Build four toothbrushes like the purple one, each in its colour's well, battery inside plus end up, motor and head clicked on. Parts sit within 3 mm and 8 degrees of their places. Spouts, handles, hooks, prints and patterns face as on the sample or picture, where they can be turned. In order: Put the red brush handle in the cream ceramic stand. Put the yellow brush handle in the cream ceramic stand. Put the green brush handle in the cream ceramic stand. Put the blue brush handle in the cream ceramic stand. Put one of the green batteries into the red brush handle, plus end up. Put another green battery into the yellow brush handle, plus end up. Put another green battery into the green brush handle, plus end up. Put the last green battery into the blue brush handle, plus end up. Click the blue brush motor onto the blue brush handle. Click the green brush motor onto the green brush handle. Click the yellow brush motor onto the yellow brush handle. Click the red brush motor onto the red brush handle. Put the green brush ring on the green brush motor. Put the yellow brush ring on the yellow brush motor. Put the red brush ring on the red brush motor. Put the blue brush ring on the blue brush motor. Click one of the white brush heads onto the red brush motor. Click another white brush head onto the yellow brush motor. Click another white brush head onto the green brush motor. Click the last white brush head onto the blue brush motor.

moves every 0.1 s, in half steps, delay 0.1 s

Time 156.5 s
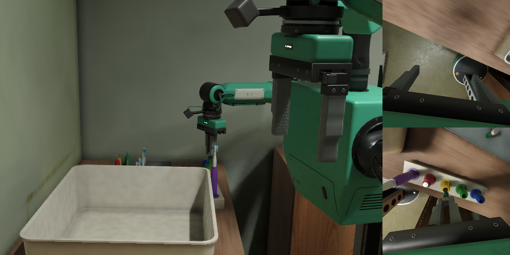C513 R517613641500600500444500583012e600563683 L533533385500600500477500597110e615521373

R501512498
R499526497
R499530497
R502528501
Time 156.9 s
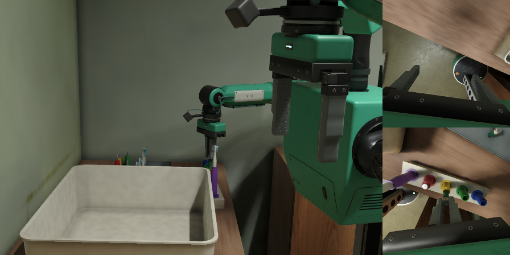C513 R517617640500600500444500583012e599562683 L533533385500600500476500597110e615521373

R502534501
R502540501e498502499 Le501500498
R502540501e497504501
R502532501
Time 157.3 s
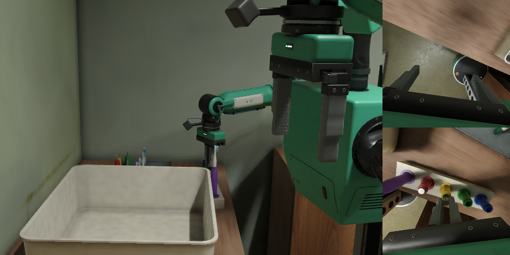C513 R517624641500600500444500583012e599562683 L533533385499600500476500597110e615521373

R503518499
hold
hold
hold
R502502501498500499512
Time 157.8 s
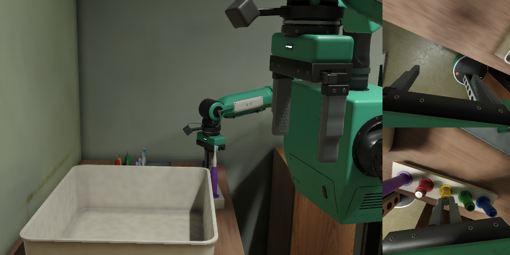C513 R517628640500600501444499583012e598562683 L533533385499600500476500597110e615521373

hold
R502502501500500500500
hold
R503492499
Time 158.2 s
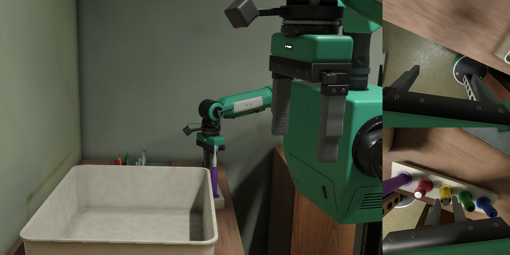C513 R517628641500600500444500583024e598562683 L533533385500600500476500597110e615521373

R500472500
R491456504
R458472514
R424500524e430506511
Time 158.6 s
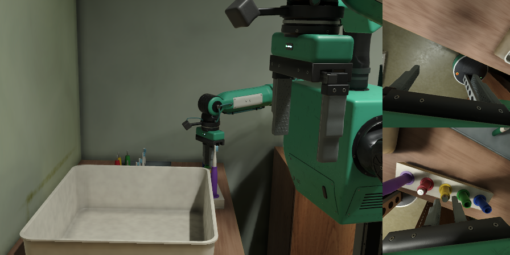C513 R515622641500600500444500583024e598561683 L533533385499600500476500597110e615521373

R405520529e409504510
R402526529500500500503e410504506
R405528529
R405528529
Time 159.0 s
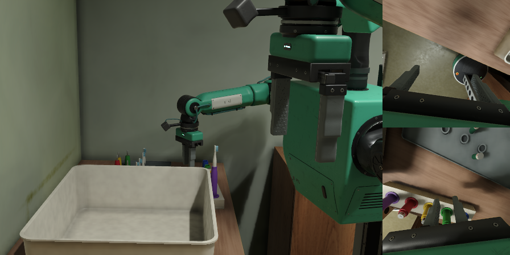C513 R496626647501600500444500583027e582562686 L533533385500600500477500597110e615521373

R405530529
R408528528
R425524522
R447516517
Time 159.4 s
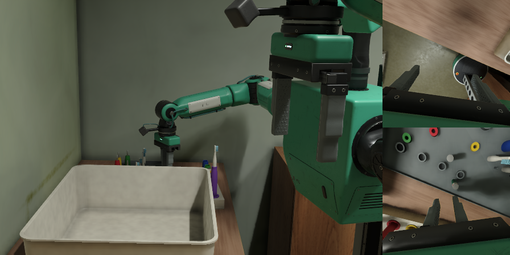C513 R476633653501600500444501583027e563561685 L533533385500600500476500597110e615521373

R472506511
hold
hold
hold
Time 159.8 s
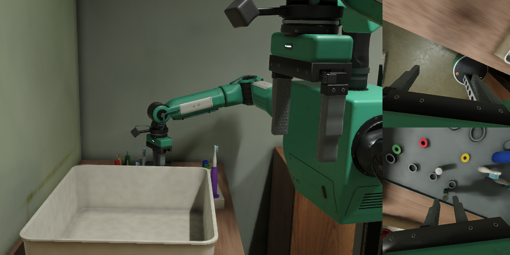C513 R471634655500600500444500583027e557561684 L533533385500600500476500597110e616521373

hold
hold
R501510498
R502520497
R501524498
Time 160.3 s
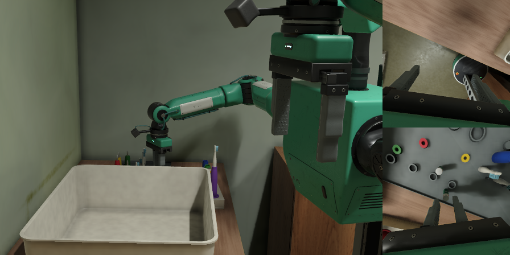C513 R471635655500600500444500583027e557561684 L533533385500600500476500597110e616521373

R501518498
R501510498
hold
R502498501
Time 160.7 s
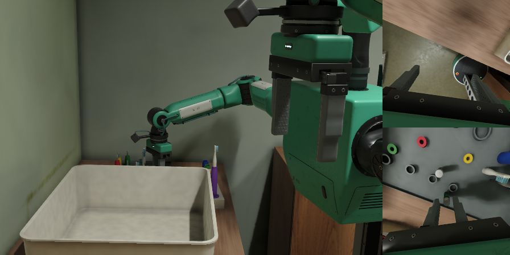C513 R470639655500600500444500583027e556561684 L533533385500600500476500597110e616521373

R502498501500500500482
hold
hold
hold
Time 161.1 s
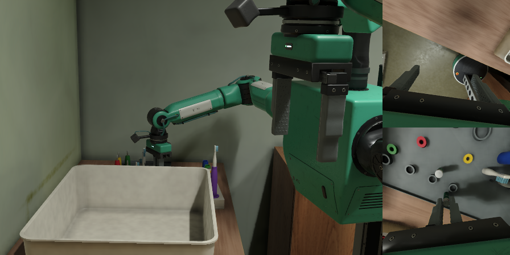C513 R470639655500600500444500583012e555561683 L533533385500600500476500597110e616521373

R503496499
R503486499500500500496
R502470501
R502450501
R509438501
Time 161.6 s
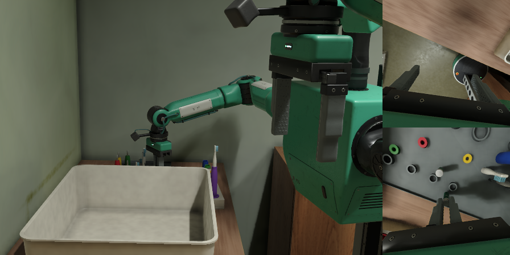C513 R470637655500600500444500583012e556561684 L533533385500600500476500597110e616521373

R538438500
R570444501e569506509
R591454501e586512508
R599464502e596514507
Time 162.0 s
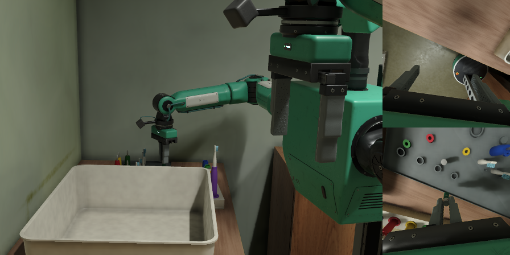C513 R478625655500600500444500583012e565561685 L533534385500600500477500597110e615521373

R602470501
R602472501
R600472500
R598474501e595508486
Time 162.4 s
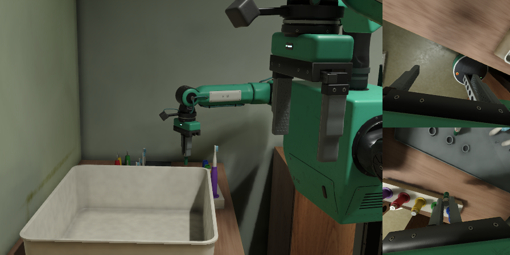C513 R496619655500600500444499583012e586563685 L533533385500600500476500597110e615521373

R582478501e584512486
R558484500
R532492501
hold
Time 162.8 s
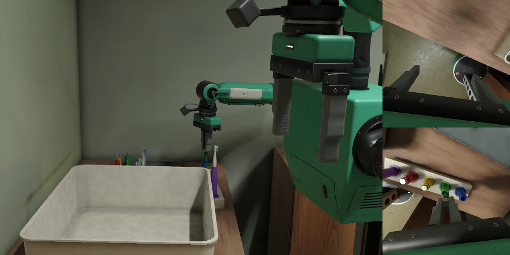C513 R514614655500600500444500583012e603565682 L533533385499600500476500597110e615521373

R502498501
hold
R502500501
R500514500
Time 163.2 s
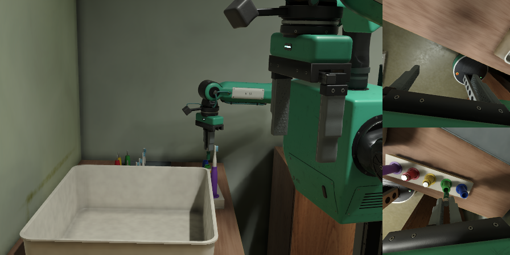C513 R516613655500600500444500583012e604565682 L533533385500600500476500597110e615521373

R498526499
R498528499
R500528500
R503534499
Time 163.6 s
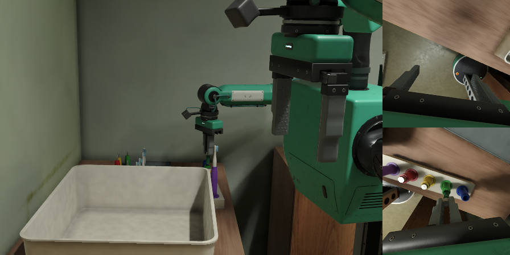C513 R516617655500600500444500583012e604564682 L533533385500600500477500597110e615521373

R503542499e500506500
R502540501
R500532500
R503518499
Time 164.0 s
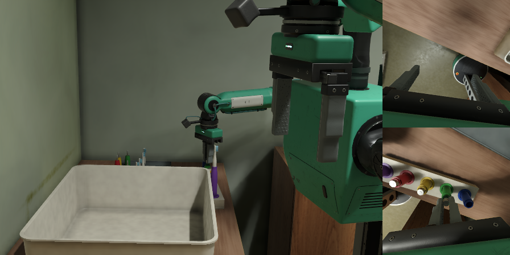C513 R516626655500600500444500583012e604565682 L533533385499600500476500597110e615521373

hold
hold
hold
R502502501500500500512
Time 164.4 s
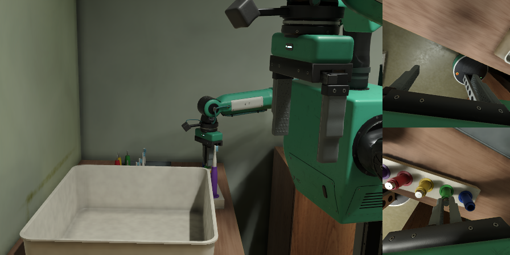C513 R516628654500600500444500583012e604564682 L533533385499600500476500597110e615521373

hold
hold
hold
R498496499
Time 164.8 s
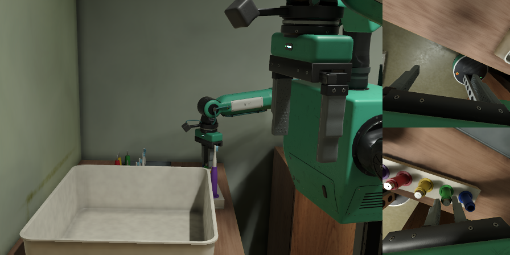C513 R516628655500600500444500583024e604564682 L533533385500600500476500597110e615521373

R480492490
R457492478
R429500466e408502516
R411508457e386504515
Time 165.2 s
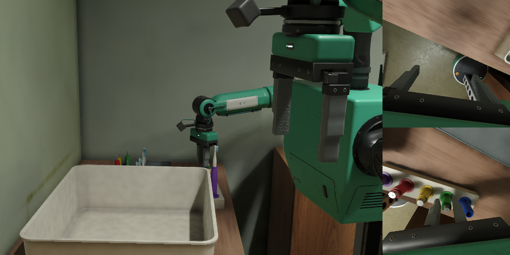C513 R509627652500600500444500583024e598564683 L533533385499600500476500597110e615521373

R398514459
R396514467499500502503
R395514480
R393514491
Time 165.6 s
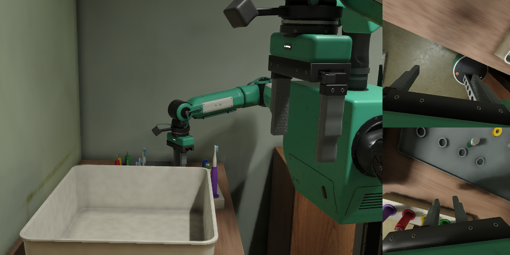C513 R488630644500600500444500583027e573563686 L533533385500600500477500597110e615521373

R390514503
R393512510
R413510512
R437506511
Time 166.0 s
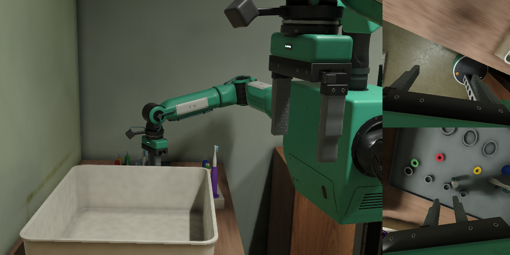C513 R465633645500600500444500583027e551562682 L533533385500600500476500597110e615521373

R468502506
hold
hold
hold
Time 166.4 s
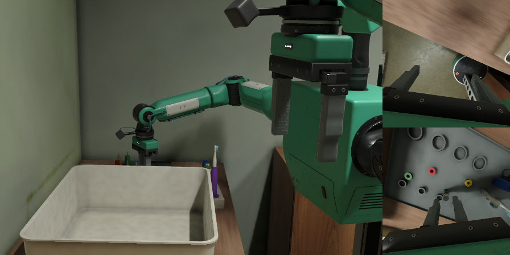C513 R458634646500600500444500583027e543562680 L533533385499600500476500597110e616521373

R503510499
R503520499
R503524499
R502518501
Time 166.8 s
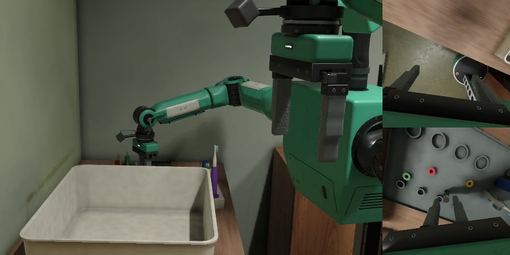C513 R459637646500600500444500583027e543562680 L533533385500600500476500597110e616521373

hold
R503502499
hold
R503498499500500500482
hold
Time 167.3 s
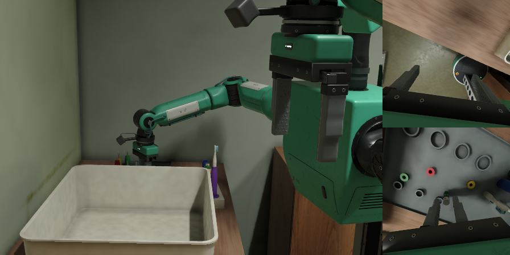C513 R459639646500600500444500583027e543562680 L533533385500600500476500597110e616521373

hold
R500498500
R500490500
R500478500500500500496
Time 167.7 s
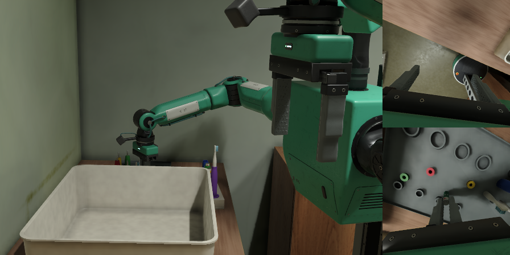C513 R459639646500600500444500583012e543562680 L533533385500600500476500597110e616521373

R504462500
R510444504
R532442513
R564452525
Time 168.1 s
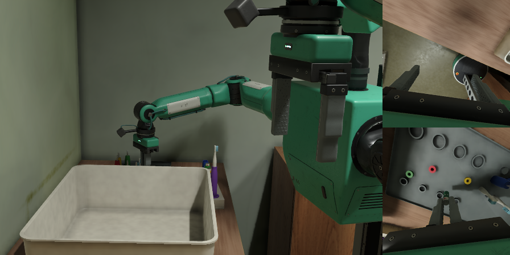C513 R460630647500600500444500583012e544562680 L533533385500600500476500597110e616521373

R588466537e591508523
R597470541e600514521 Le497500501
R597472541e599516514
R595472539e602516509
